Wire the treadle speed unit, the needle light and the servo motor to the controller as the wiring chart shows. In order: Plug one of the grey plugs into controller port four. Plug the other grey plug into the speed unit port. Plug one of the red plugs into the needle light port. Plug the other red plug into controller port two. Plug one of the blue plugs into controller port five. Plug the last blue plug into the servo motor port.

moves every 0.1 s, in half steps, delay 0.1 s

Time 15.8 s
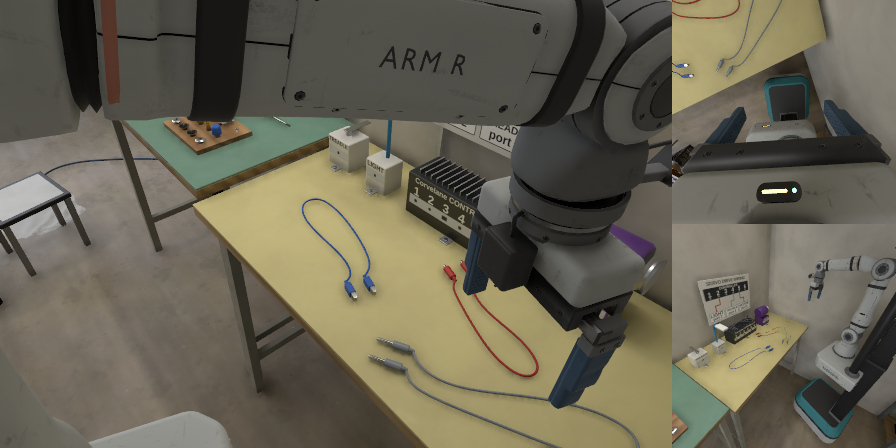C539 R536578314500600499535499406110e451507281

hold
B498500502
B492500506
B484500513
B477500521
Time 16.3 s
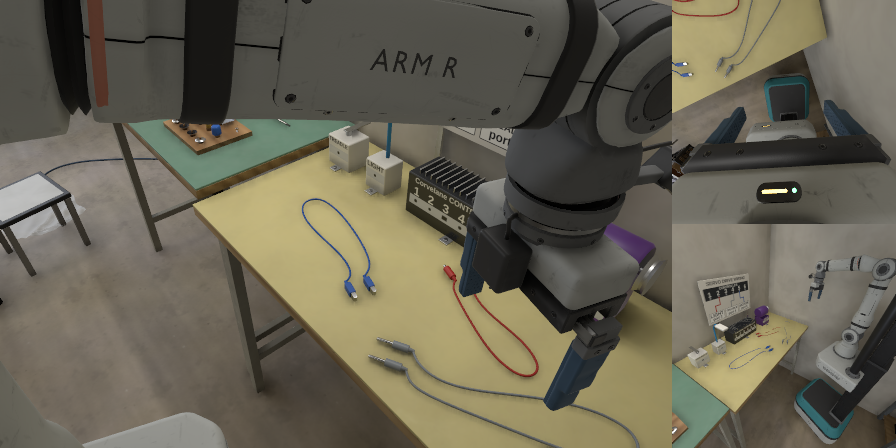C539 R535578313499600499535499406110e449507280

B469499530
R499500501 B462499538
B457499543
B452499548
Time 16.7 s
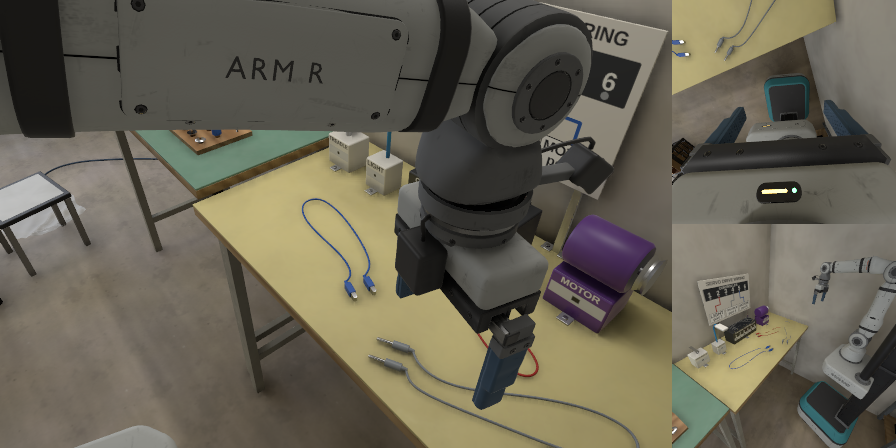C539 R519578313500600499540499408110e437507276

B448498555
B446497559
B445497561
B445496561
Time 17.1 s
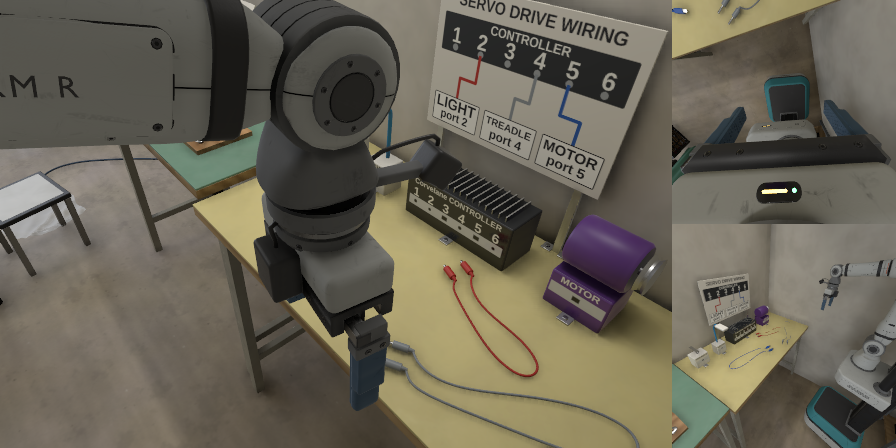C539 R493577312500600499549499413110e417507267

R500500500 B446495561
B449495558
B454495554
B459494546
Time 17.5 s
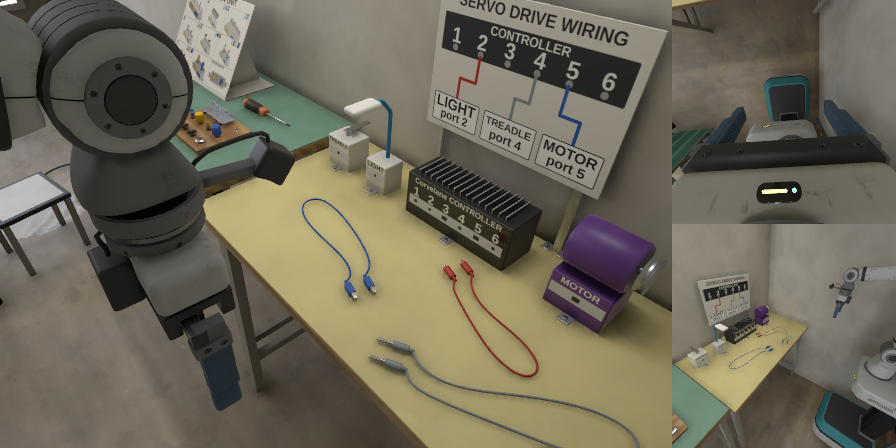C539 R466577312500600499560499420110e396507257

B464493537
R501500499 B471493528
B478493516
B485492504
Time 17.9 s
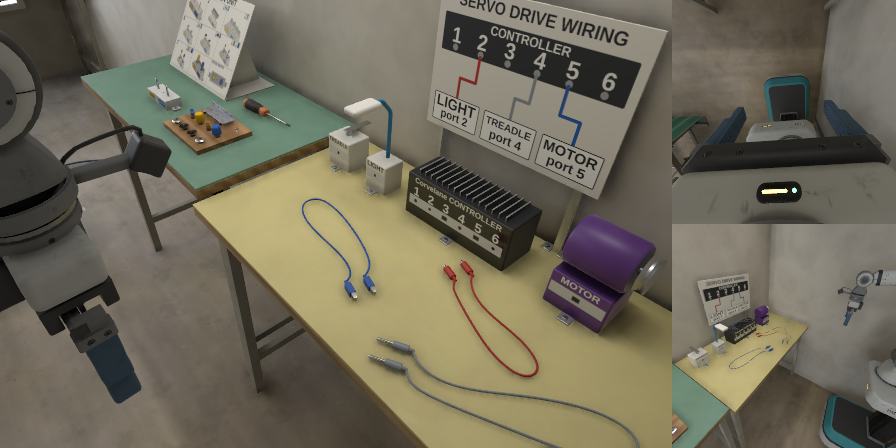C539 R447577312500600499569499427110e382507248

R504500499 B493492499
B500492499
B507492503
B513492510
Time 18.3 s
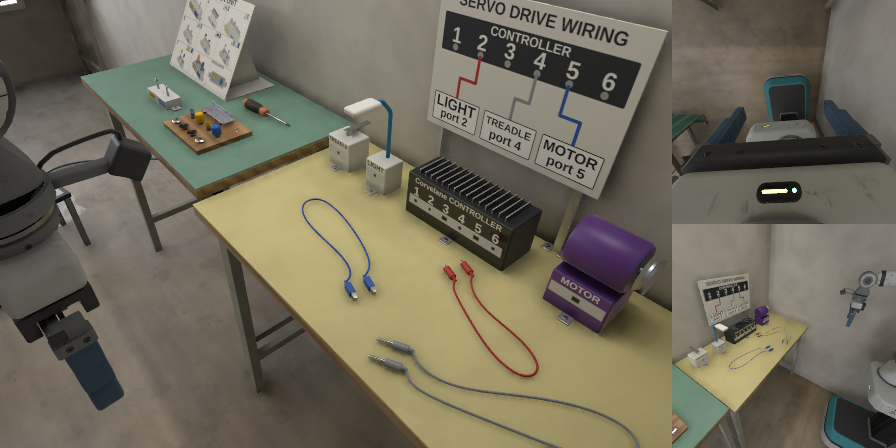C539 R446577310500600499569499427110e380507246

B518493521
B524494531
B529494543
B534496555
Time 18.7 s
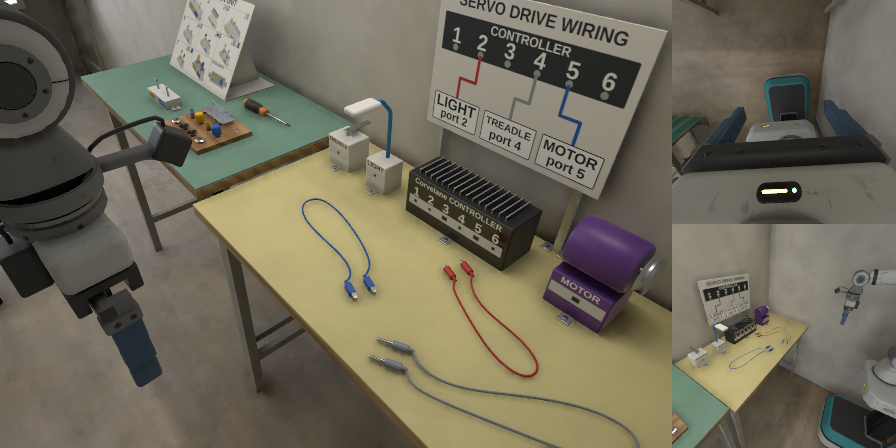C539 R452577317500600499569499428110e385507252

R500502503 B539497564
R499500501 B544499571
B547500575
R499500501 B550502577
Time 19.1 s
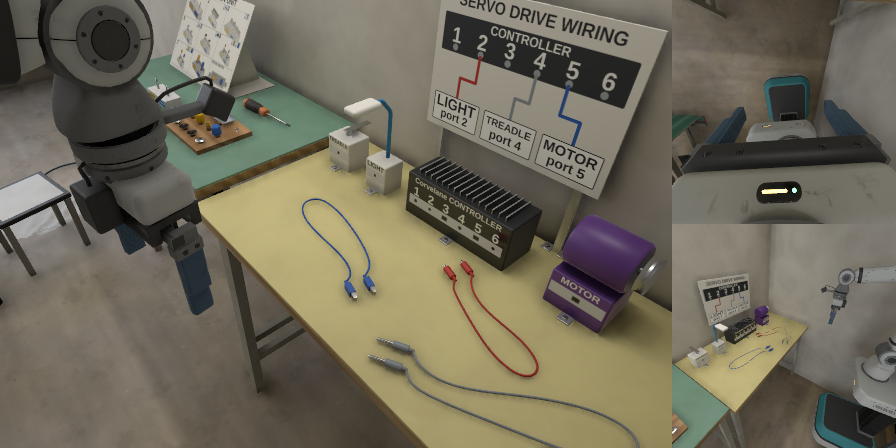C539 R458578335500600499575499434110e396507264

B553503578
B555504578
B556506579
B556507576
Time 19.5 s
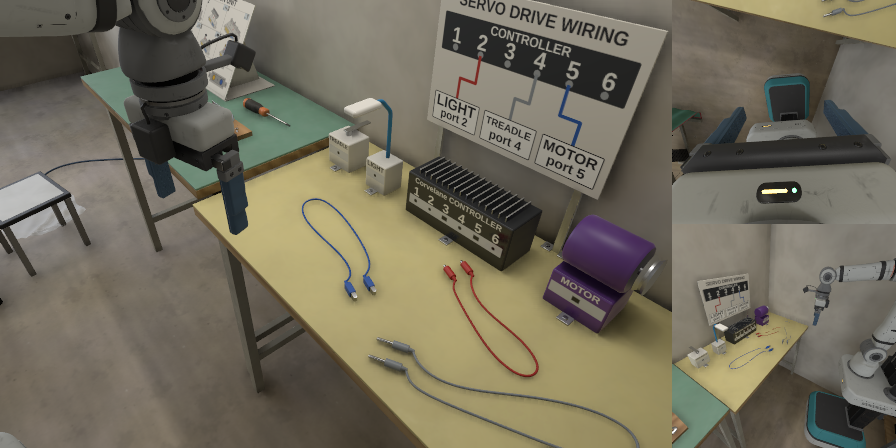C539 R460578362500600499583499444110e408507283

B555509571
B555510568
B554511562
B552511555
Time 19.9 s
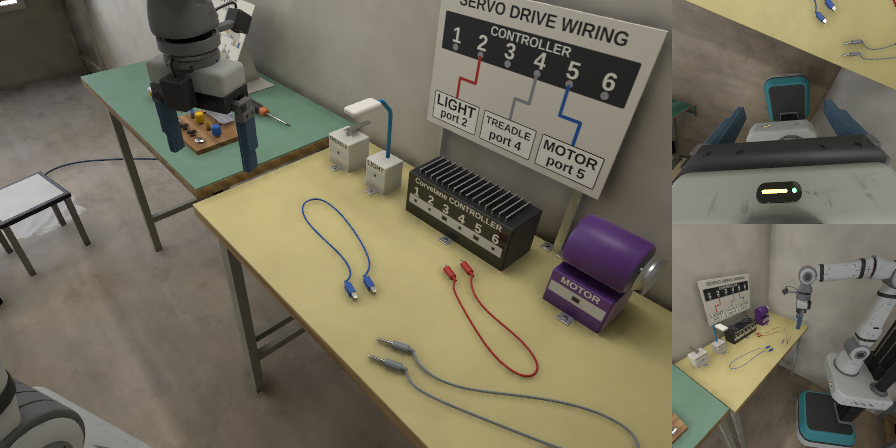C539 R456578391500600499591499459110e419507304

B549512545
B545513536
R500500500 B541513528
B537513520
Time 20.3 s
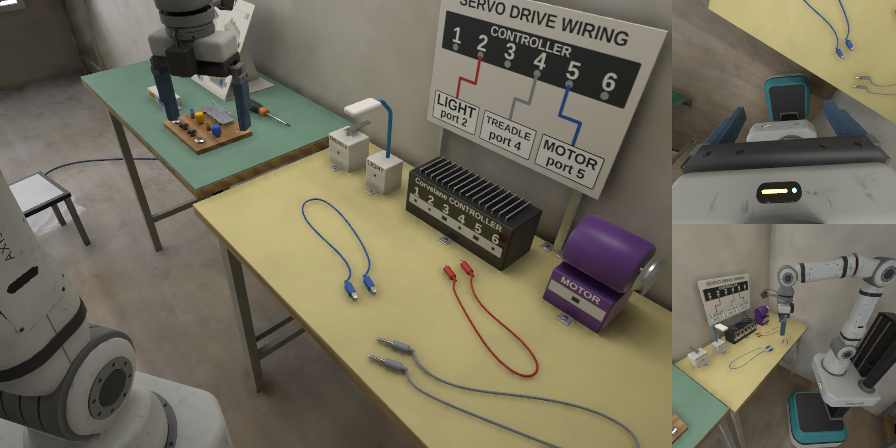C539 R450578413500600499596499471110e425507325

B532514515
R500500500 B528514512
B523514508
B518515503
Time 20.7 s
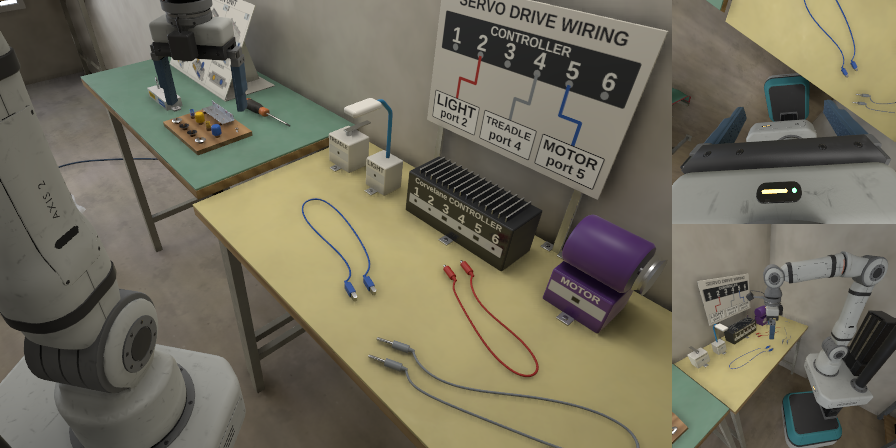C539 R446577429500600499598499479110e428507338

B512515497
hold
hold
hold
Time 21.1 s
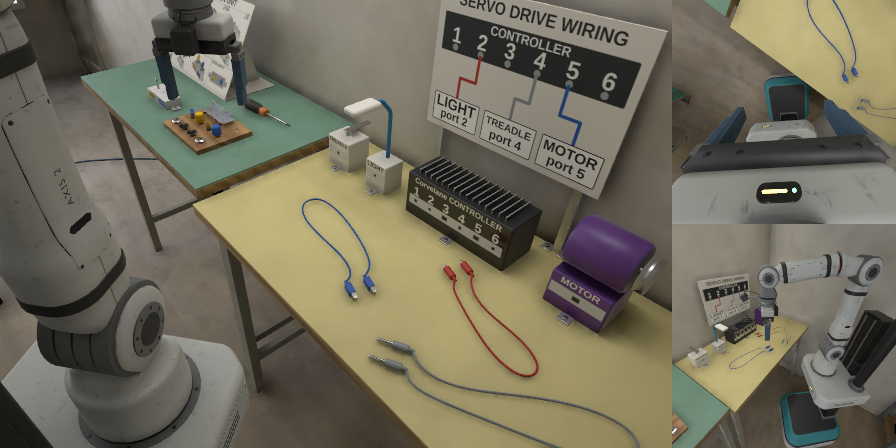C539 R446578433500600499598499481110e429507343

hold
hold
hold
R501500499500500500481 B500500500
